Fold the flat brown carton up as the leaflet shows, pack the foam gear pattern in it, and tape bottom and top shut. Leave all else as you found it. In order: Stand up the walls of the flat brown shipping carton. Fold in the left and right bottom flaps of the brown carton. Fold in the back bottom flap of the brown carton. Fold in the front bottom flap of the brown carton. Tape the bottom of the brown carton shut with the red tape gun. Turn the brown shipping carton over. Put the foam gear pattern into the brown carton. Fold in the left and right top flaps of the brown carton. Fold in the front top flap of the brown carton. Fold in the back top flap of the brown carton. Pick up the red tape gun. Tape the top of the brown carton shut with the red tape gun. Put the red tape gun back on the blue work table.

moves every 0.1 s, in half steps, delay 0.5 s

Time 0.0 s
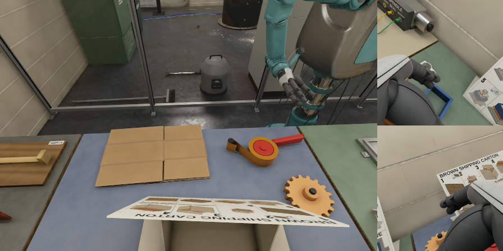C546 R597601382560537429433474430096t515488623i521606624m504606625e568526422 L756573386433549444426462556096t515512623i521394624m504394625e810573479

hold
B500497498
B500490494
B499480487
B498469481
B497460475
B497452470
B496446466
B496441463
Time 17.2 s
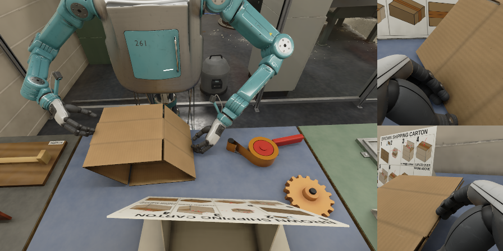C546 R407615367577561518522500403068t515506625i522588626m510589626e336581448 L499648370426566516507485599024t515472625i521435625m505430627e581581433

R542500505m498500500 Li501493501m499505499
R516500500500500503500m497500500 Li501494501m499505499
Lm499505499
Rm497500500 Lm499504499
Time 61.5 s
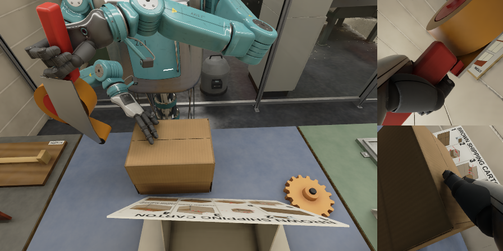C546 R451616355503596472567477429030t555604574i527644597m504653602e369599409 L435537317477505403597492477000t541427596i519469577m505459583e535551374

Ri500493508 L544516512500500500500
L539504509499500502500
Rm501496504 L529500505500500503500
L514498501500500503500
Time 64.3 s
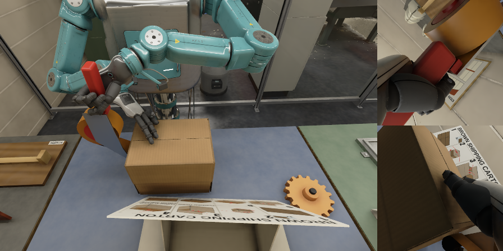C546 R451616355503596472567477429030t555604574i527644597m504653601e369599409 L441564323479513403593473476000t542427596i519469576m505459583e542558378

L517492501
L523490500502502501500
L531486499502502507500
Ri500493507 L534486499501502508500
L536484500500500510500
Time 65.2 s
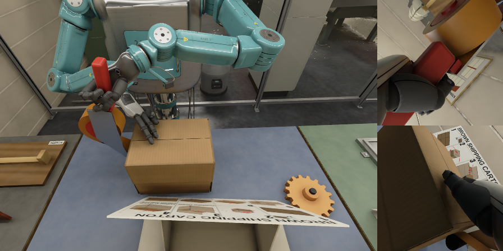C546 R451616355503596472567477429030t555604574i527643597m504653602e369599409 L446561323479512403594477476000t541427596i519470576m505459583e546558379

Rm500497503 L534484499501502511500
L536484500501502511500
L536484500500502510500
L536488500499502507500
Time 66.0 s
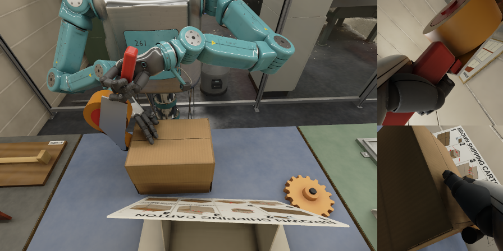C546 R451616355504596472567477429030t555604574i527643597m504653602e369599409 L459555324477506403597501477000t541427596i519470576m505459583e559565388

Ri500494507 L544508499499502502500
R496510499 L544510499500500500500
R497504497i500493507 L537512499500500500500
R497494495i500490509 L525512497
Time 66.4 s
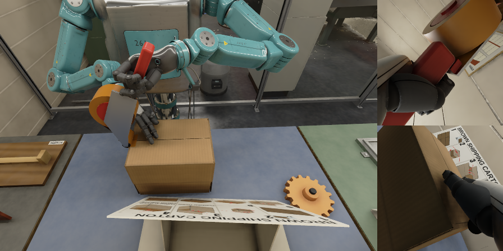C546 R451616355503596472567477429030t555604574i527644597m504653602e369599409 L467553324476504403597509477000t541427596i519470576m505459583e564567393

R498480493506500505500 L514510498
R505474504505498504500i499495505m500500501
R516476518503494503500m500502498 L501510498499500494500
R530486537502490501500i500506495m500502497e518500487
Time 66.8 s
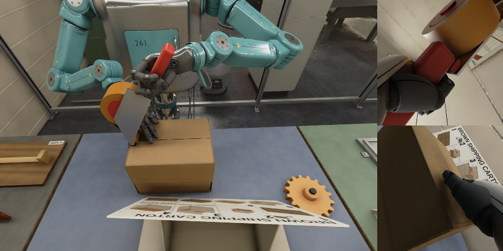C546 R451616355503596472567477429030t555604574i527644597m504653602e369599409 L475553324476502403596514477000t541427596i519470576m505459583e570568399

R541496551502488501500i500507493m500503496 L503510500
R536512547502488501500m500503496
R525528533500492500500
R513534516500496500500i500501498
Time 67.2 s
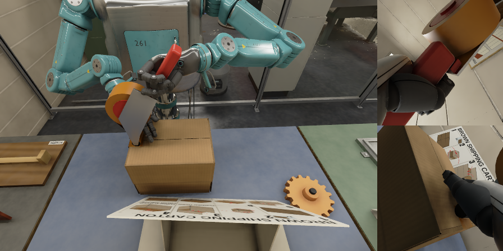C546 R452612355502597474568480430025t555604574i527636605m504652604e370598406 L478553324476502403596516476000t541427596i519470576m505459583e573567402

R505534504
R501528498
L501510498
R500516500i501499502
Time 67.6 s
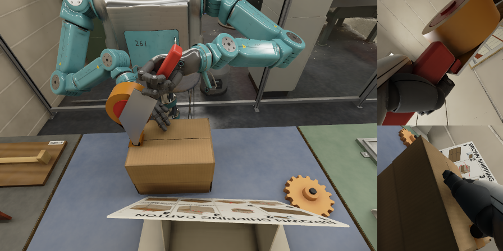C546 R459612364503597475574481435029t555604574i527643598m504652604e374599405 L478553324476502403596516476000t541427596i519470576m505459583e573567402

Rm503500499
Ri502497503m503499500
Ri502497503m504500500 L510510500500502497500
Ri502496504m504499500 L526512503
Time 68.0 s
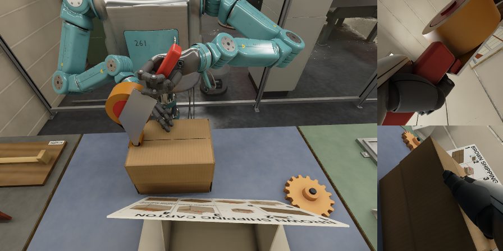C546 R460616365505596473574478436031t555604574i526645594m503654601e374601409 L478553324476502403596516476000t541427596i519470576m505459583e573567402

Rm504499499 L543516504499502502500
Rm504498500 L557518505499500504500
Rm505499500 L566520501499500507500
Ri502494507m504499498 L568520501499500507500
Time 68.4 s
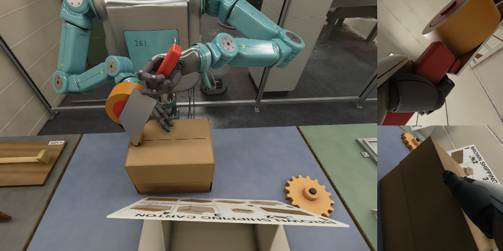C546 R461617365506596472574477436032t555604574i526646594m502655600e373602409 L478553324476502403596516476000t541427596i519470576m505459583e573567402

Ri502494508 L571520501498500506500
Ri502493509m502497502 L571520501498500506500
Ri502494507m501497504 L572520499498500506500
Ri503492509m500497504 L571520498498498506500
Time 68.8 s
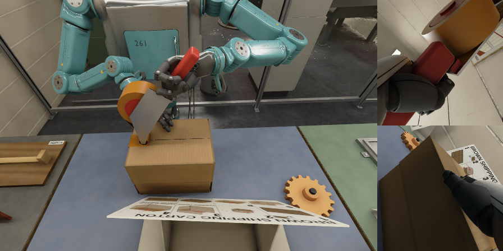C546 R461617365506596473574477436032t555604574i526646593m504656599e373602409 L487554325475501403595521476000t541427596i519470576m505459583e578568408

Rm500497504 L570520500498498506500
Ri503492509m499497504 L570520500498500506500
Ri503492509m498497504 L571520501499500507500
Ri503491509m498497504 L571520501499500507500
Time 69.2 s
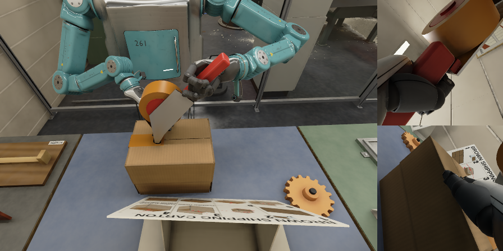C546 R461617366506596473574477436032t555604574i526646594m507655597e373602409 L502557326474498403592530475000t541427596i519470576m505459583e583567418

Rm498497504 L570520502498500506500
Ri503491509m498497504 L571520501498500506500
Ri503491509m498500501 L570520500499498507500
Ri503491510m498499502 L570520500499498507500
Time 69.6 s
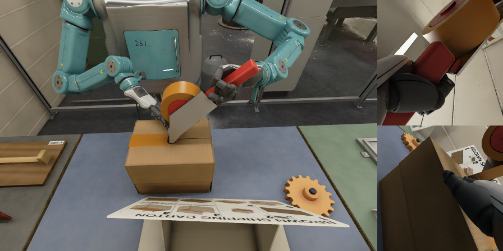C546 R461617365507596473574477437031t555604574i526645595m507654599e373602409 L514559326475496403589537475000t541427596i519470576m505459583e587566426

Ri504491510m498498503 L568518501498500506500
Rm499496505 L566516501497500507500
Rm499496505 L557514502498498509500
Rm499496505 L550510502498498509500
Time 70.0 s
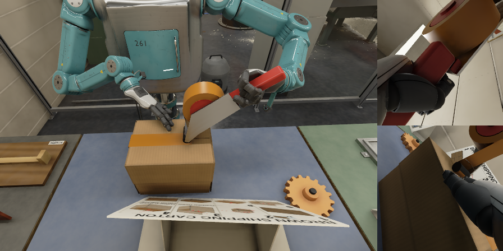C546 R461617365507596472574477437030t555604574i526644596m506654600e373602409 L531563326476493403585546475000t541427596i519470576m505459583e589564432

L540506501499498507500
Ri504491509 L533512501499498507500
L526520500498498509500
L516530500497498507500
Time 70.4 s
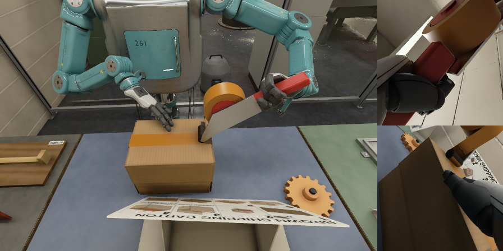C546 R461616365507596472574476437030t555604574i526644596m504654601e373602409 L545565327477491403581554475000t541427596i519470576m505459583e590563434

Ri504492508 L506532499497498510500
L503524500496498515500i500502493m500499500
L501514498497496523500i500501494m500497500e487526494
L501504496496492530500i500500494m500495500
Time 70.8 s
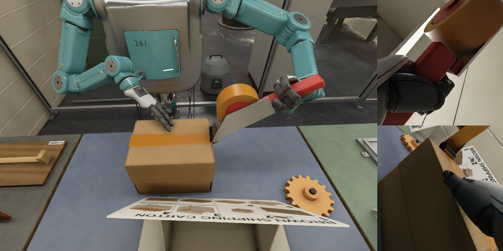C546 R461616365507596472574476437030t555604574i526644597m504653602e373602409 L554567328479488403577559476000t540427596i519470576m505459583e590564435

L500496497494492533500i500500495m500495500
L500494500494492536500i501499496m500496500
Ri504492507 L501492498494492536500m500497500
L501492498493494531500
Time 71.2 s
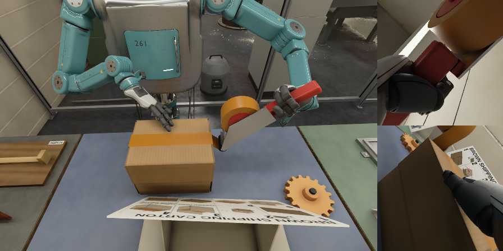C546 R461616365507596472574476437030t555604574i527644597m504653602e373602409 L555573328481484403572565475000t539427597i518469576m505458584e588569434

Ri504492508m499497503 L501496498497496520500
Ri504491508
Ri504491509m499496503 L498498499501498506500
Li501500496
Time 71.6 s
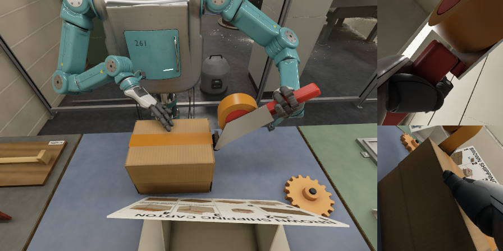C546 R461616365507596472574476437030t555604574i527644597m504653602e373601409 L556572328491475403556579475000t539426596i518467576m505453585e584576433

Li501499496
Rm499497503 L497496497501500506500
Rm499498503 L494492501499498507500i501498496
Ri504491510 L492490501498496509500
